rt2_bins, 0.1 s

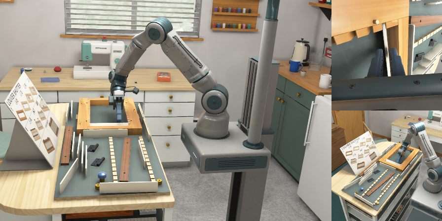R 466 -136 59, 2 71 -71, 2 71 71, 13. Base. Camera 624 1550 708, -21 -92 -33, -98 20 6

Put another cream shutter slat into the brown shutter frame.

0 125 135 139 121 128 142 225 128 128 128
